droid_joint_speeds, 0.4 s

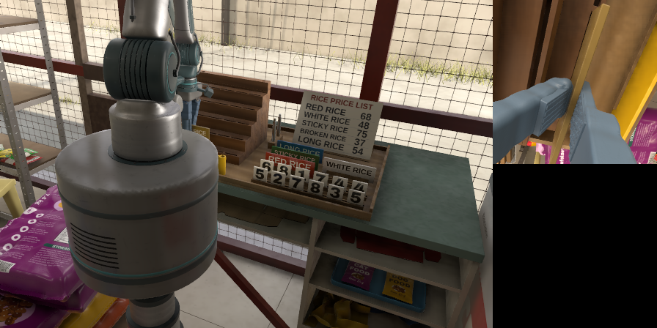R joints -20 36 127 1 17 -71, 425 143 94, -1 0 -100, -100 0 1, 5. Torso joints 261. Base. Camera -620 -513 594, 82 35 -45, 41 -91 5

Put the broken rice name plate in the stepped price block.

[0.00, 0.04, -0.01, 0.00, -0.03, 0.00, 1.00, 0.000, 0.000, 0.000, 0.000]
